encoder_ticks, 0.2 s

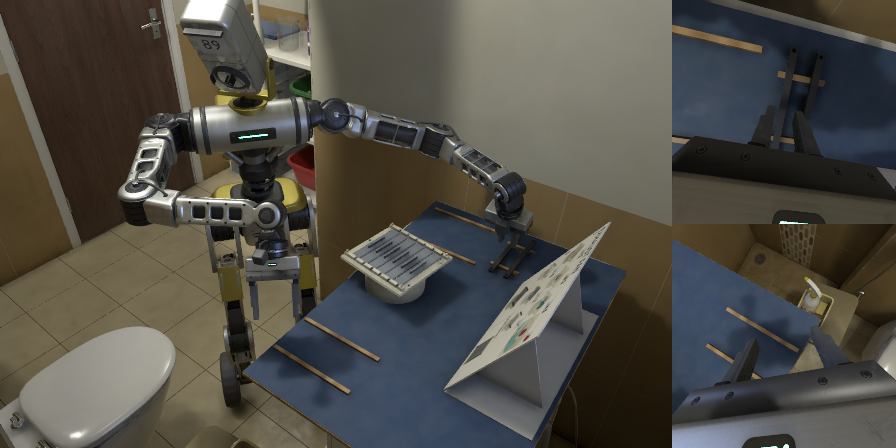R joints 87 12 -89 83 -122 85 81, 561 -17 983, 49 -8 -87, -15 -99 0, 72. L joints 30 72 -23 69 -124 99 114, 352 636 903, -19 24 -95, 79 62 0, 26. Torso joints 423. Base. Camera 1411 -67 1810, -80 17 -58, 22 98 -1
3041,2188,1039,2992,659,3017,2966,72,2386,2868,1783,2838,641,3175,3344,26,423,0,0,2048

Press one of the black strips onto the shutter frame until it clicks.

3041,2188,1039,2992,659,3017,2966,72,2389,2858,1778,2817,635,3168,3343,26,423,0,0,2048
